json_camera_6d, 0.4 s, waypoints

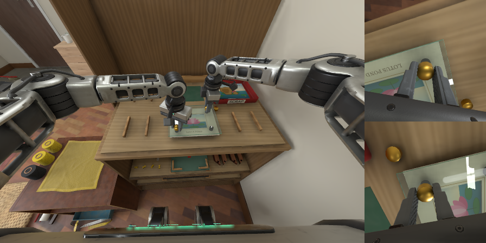R 125 -69 599, 0 63 78, 4 77 -63, 25. L -24 22 525, 0 63 78, -89 -35 28, 25. Base. Camera 1272, 0 -63 -78
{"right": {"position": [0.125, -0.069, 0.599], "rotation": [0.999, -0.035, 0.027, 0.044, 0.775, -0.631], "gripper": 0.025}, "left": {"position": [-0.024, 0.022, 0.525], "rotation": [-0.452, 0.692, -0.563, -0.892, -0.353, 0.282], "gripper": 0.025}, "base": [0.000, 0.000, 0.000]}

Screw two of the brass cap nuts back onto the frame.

{"right": {"position": [0.125, -0.069, 0.599], "rotation": [0.923, 0.297, -0.243, -0.384, 0.716, -0.583], "gripper": 0.019}, "left": {"position": [-0.023, 0.022, 0.525], "rotation": [-0.781, 0.483, -0.395, -0.624, -0.608, 0.491], "gripper": 0.019}, "base": [0.000, 0.000, 0.000]}
